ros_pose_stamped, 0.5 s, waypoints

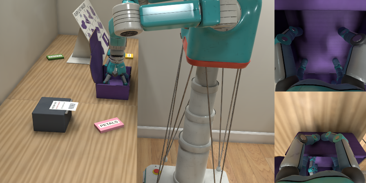R 426 -47 833, 4 12 -99, -72 69 6, 28, tips 0 -10 122, 11 0 122, 0 32 122, -31 0 122. L 406 87 815, 0 0 -100, 69 73 0, 96, tips 0 55 123, 54 0 123, 0 -55 123, -54 0 123. Base. Camera 282 1343 1433, 2 -89 -45, -100 -5 6
right_pose: {position: {x: 0.4261, y: -0.0475, z: 0.8331}, orientation: {x: -0.389, y: 0.919, z: 0.050, w: 0.043}}
right_gripper: {position: 0.0285}
right_thumb: {thumb_x: 0.0000, thumb_y: -0.0099, thumb_z: 0.1223}
right_index: {index_x: 0.0112, index_y: 0.0000, index_z: 0.1221}
right_middle: {middle_x: 0.0000, middle_y: 0.0319, middle_z: 0.1221}
right_ring: {ring_x: -0.0314, ring_y: 0.0000, ring_z: 0.1221}
left_pose: {position: {x: 0.4058, y: 0.0867, z: 0.8149}, orientation: {x: 0.370, y: 0.929, z: 0.001, w: 0.002}}
left_gripper: {position: 0.0957}
left_thumb: {thumb_x: 0.0000, thumb_y: 0.0545, thumb_z: 0.1232}
left_index: {index_x: 0.0543, index_y: 0.0000, index_z: 0.1231}
left_middle: {middle_x: 0.0000, middle_y: -0.0545, middle_z: 0.1227}
left_ring: {ring_x: -0.0538, ring_y: 0.0000, ring_z: 0.1233}
base: {forward: 0.0000, left: 0.0000, turn_left: 0.000}

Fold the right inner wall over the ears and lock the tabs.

right_pose: {position: {x: 0.4266, y: -0.0472, z: 0.8310}, orientation: {x: -0.387, y: 0.922, z: 0.004, w: 0.025}}
right_gripper: {position: 0.0000}
right_thumb: {thumb_x: 0.0000, thumb_y: 0.0107, thumb_z: 0.1075}
right_index: {index_x: -0.0178, index_y: 0.0000, index_z: 0.1001}
right_middle: {middle_x: 0.0000, middle_y: 0.0024, middle_z: 0.1091}
right_ring: {ring_x: -0.0005, ring_y: 0.0000, ring_z: 0.1084}
left_pose: {position: {x: 0.4057, y: 0.0875, z: 0.8059}, orientation: {x: 0.368, y: 0.930, z: -0.006, w: 0.013}}
left_gripper: {position: 0.0952}
left_thumb: {thumb_x: 0.0000, thumb_y: 0.0544, thumb_z: 0.1233}
left_index: {index_x: 0.0471, index_y: 0.0000, index_z: 0.1250}
left_ring: {ring_x: -0.0541, ring_y: 0.0000, ring_z: 0.1237}
